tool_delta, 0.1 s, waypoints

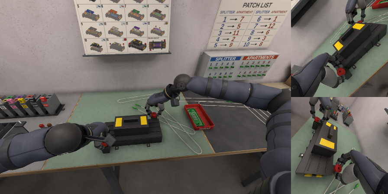R 47 449 421, 1 100 -1, -96 1 27, 19, tips 14 31 124, 24 66 125, 6 65 125, -10 40 63, -21 39 56. L -172 449 262, -1 100 0, -8 0 -100, 20, tips 16 -30 124, 24 -65 124, 6 -65 125, -10 -40 64, -21 -39 58. Base. Head -20 39. Camera 518, 0 63 78, 100 0 0

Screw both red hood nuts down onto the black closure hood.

R500500499499499555486t503515495i499491498m500493497r500500496l500500498 L499500499500501556485t499490497i500505499m500506498r500500497l501499496 B500500500 E502500
